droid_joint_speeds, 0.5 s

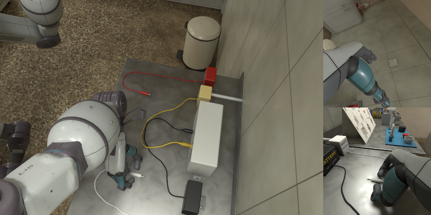R joints 146 33 -130 112 -100 101 21, 706 -263 1, 41 -23 -88, -46 -89 2, 12, tips 24 35 133, 26 81 135, 9 55 93. L joints 66 32 1 144 6 -83 132, 688 302 387, 89 -43 17, -46 -87 19, 119, tips 21 13 152, 30 -130 154, 6 -130 154. Torso joints 286. Camera 729 -507 823, 10 51 -85, 99 -12 4

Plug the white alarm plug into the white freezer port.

[-0.01, 0.00, 0.00, -0.01, -0.01, -0.01, 0.00, 0.93, 0.000, 0.006, -0.001, 0.001, -0.010, 0.000, 0.000, 0.000, 0.000, 0.00, 0.00, 0.00, 0.00, 0.00, 0.00, 0.00, 0.00, 0.000, 0.000, 0.000, 0.000, 0.000, 0.000, 0.000, 0.000, 0.000, 0.000]
